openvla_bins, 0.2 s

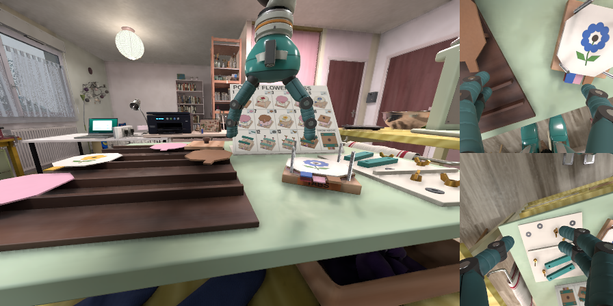R 448 -109 158, 0 97 23, -100 -2 8, 60, tips 0 -39 145, 12 38 146, -12 38 146. L 71 -42 287, 0 97 23, 95 7 -30, 124, tips 0 71 146, 12 -70 147, -12 -70 147. Base. Camera 925, 0 -97 -23

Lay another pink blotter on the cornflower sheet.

128 128 128 128 128 128 122 128 128 128 128 128 128 128 128 128 91 130 120 129 117 125 250 128 128 128 128 128 128 128 128 128 128 128 128
